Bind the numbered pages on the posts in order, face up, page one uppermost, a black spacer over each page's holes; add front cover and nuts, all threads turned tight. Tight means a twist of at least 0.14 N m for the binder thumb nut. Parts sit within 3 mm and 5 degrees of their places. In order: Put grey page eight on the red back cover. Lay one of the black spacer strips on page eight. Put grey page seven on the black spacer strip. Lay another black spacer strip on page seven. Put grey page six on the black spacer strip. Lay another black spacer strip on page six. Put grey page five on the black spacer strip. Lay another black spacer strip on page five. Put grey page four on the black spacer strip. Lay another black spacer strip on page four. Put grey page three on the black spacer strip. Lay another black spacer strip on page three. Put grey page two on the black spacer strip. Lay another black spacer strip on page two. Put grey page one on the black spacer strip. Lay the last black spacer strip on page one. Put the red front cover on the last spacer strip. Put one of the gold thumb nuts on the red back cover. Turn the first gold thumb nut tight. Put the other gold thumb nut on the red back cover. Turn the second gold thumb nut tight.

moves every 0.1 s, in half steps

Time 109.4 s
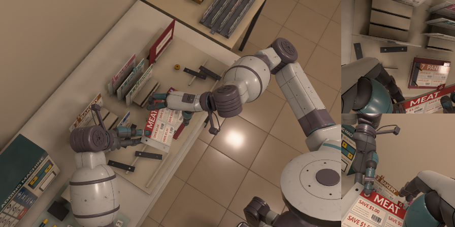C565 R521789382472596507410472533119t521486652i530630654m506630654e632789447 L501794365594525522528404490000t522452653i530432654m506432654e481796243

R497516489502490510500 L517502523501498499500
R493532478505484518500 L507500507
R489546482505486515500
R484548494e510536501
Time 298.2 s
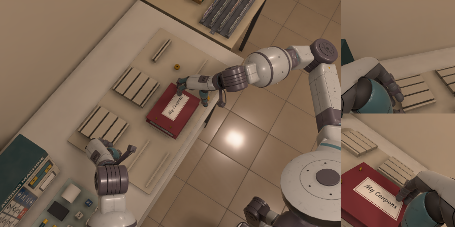C565 R552825419497600500411497546092t522501656i533612655m509616655e678795452 L472795349532589534583491446017t521461653i530424655m506424655e489790209

R590500538500488494500i500490500m500489500e611486487
R583502537498488496500t499501498i500490500m500489500e602484482
R558512525500492497500t499505500i500489500m500490500
R530526514t500508500i500489500m500489500
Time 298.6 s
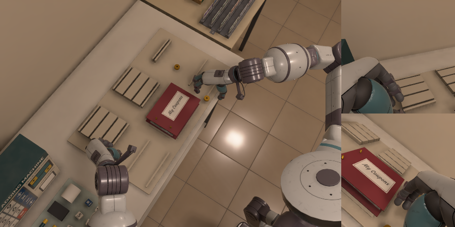C565 R568827425500600500408499539074t521505653i533598655m509602655e699793449 L473794349532589534584491446017t521461653i530424655m506424655e489790209

R512522505t500510500i500489500m500489500
Rt500510500i500489500m500489500
Rt500511500i500495500m500489500
Rt500511500i500496500m500495500
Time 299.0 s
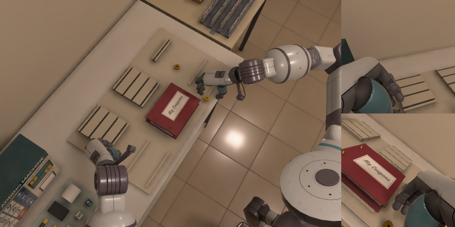C565 R568829425500600500408500540051t521516653i533587655m509589655e701794448 L472795349532589534584491446017t521461653i530424655m506424655e489790209

Rt500511500m500496500
Rt500511500
Rt500502499i500498499m500497499
Rt501504499i500496499m500496499
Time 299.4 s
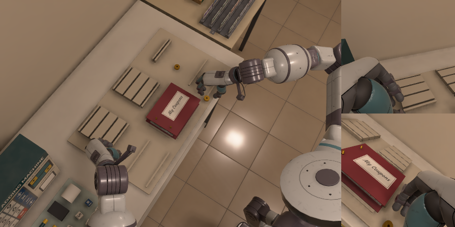C565 R568829425500600500408500540036t521528653i533584654m509584654e701794448 L472795349532589534584491446017t521461653i530424655m506424655e489790209

R500504500t500502500i501500500m500501500
R500508500t500504500i501500500m499500500
R500512500t500507499i500498500m500498500
R500514500500498500500t500501500i500501500m500501500
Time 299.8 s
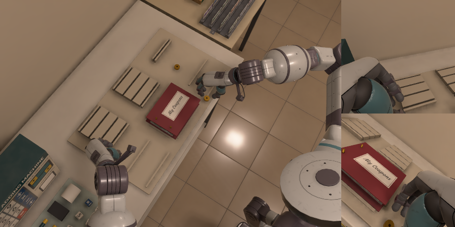C565 R568831425500600500408500539029t522534652i534583654m509583654e701795448 L472795349532589534584491446017t521461653i530424655m506424655e489790209

R500516500
R500514500t500497501
R500520500
R500530500
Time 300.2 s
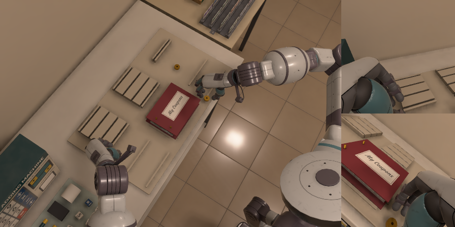C565 R568834425500600500408500539034t521531653i534585654m509585654e702796448 L472795349532589534584491446017t521461653i530424655m506424655e489790209

R500534500
R500532500
R500524500
hold
